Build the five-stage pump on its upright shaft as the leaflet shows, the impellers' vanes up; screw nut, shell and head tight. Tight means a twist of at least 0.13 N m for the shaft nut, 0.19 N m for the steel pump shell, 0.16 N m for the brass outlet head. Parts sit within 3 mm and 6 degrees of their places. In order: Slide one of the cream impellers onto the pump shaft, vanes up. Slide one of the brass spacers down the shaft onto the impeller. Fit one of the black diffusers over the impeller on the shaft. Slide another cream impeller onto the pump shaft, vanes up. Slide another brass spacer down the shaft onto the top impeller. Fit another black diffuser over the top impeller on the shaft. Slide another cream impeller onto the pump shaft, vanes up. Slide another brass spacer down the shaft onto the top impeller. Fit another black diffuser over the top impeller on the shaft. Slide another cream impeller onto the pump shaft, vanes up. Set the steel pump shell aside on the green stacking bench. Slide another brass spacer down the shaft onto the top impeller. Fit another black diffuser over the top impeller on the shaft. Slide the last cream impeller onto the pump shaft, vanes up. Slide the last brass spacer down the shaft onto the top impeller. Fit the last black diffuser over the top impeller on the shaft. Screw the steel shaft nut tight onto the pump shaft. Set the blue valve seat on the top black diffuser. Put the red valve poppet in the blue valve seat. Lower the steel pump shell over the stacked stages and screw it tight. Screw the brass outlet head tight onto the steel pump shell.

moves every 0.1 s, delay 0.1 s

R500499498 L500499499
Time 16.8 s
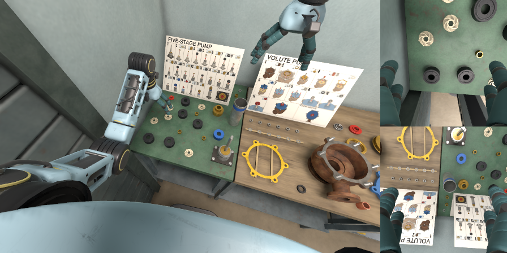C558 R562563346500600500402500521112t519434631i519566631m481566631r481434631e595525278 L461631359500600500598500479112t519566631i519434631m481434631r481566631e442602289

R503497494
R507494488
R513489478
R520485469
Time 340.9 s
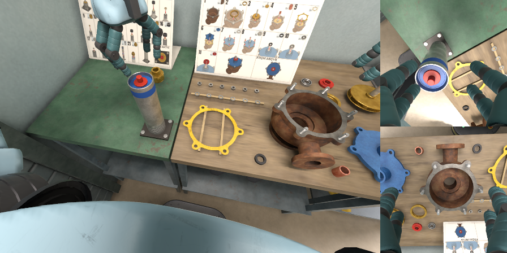C558 R592539302500600500402500521112t519434631i519566631m481566631r481434631e620519240 L471549328500600500568500574066t519541631i519459631m481459631r481541631e405524302

L491524568501460500500e518503513
L491534570502459501500
L491541569502460501500
L492547566502462501500
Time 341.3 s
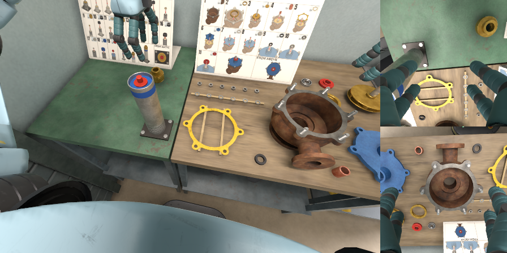C558 R592539302500600500402500521112t519434631i519566631m481566631r481434631e620519240 L468557352500600498525502597066t519541631i519459631m481459631r481541631e411525306

L492551563502463500500
L493556558502466500500
L493559553502469501500e533523516
L494559543502474501500e531521513
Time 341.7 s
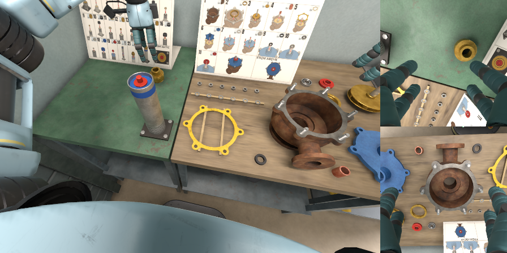C558 R592539302500600500402500521112t519434631i519566631m481566631r481434631e620519240 L466574373501600498484502599066t519541631i519459631m481459631r481541631e420531312

L495556532503480501500
L496546520503487500500
L497535511
L498522504502497500500
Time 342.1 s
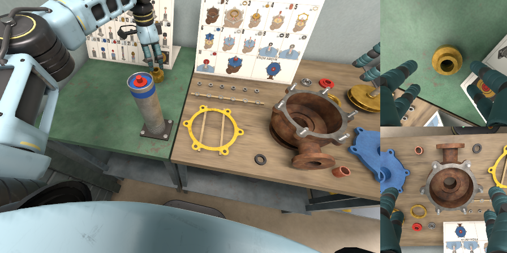C558 R592539302500600500402500521112t519434631i519566631m481566631r481434631e620519240 L465591384500600499463501593066t519541631i519459631m481459631r481541631e429538316

L499511501
hold
hold
hold
L499504499
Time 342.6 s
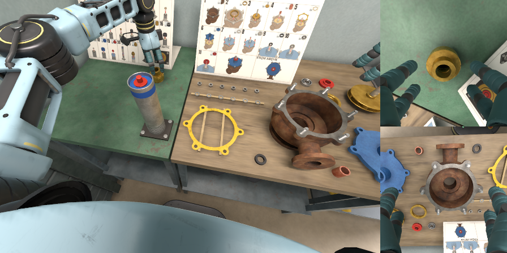C558 R592539302500600500402500521112t519434631i519566631m481566631r481434631e620519240 L464595385500600500461500592066t519541631i519459631m481459631r481541631e430541316

L499509499
L499516499
L499520498
L499523499
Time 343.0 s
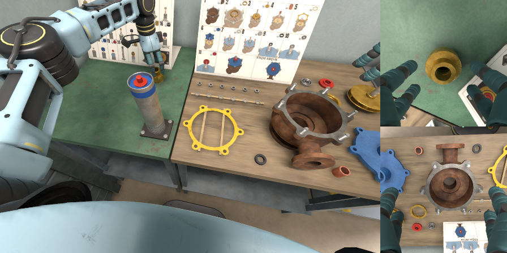C558 R592539302500600500402500521112t519434631i519566631m481566631r481434631e620519240 L464598385500600500461500592066t519541631i519459631m481459631r481541631e430542316

L499523499
L499519499
L500514498500500500500
L500508498
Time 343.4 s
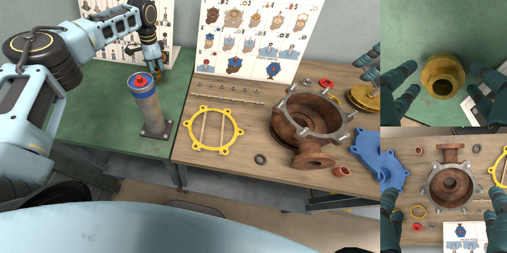C558 R592539302500600500402500521112t519434631i519566631m481566631r481434631e620519240 L464606385500600500461500592066t519541631i519459631m481459631r481541631e430545316

hold
hold
hold
Lt500494500i500506500m500506500r500494500
Lt500488500i500512500m500512500r500488500
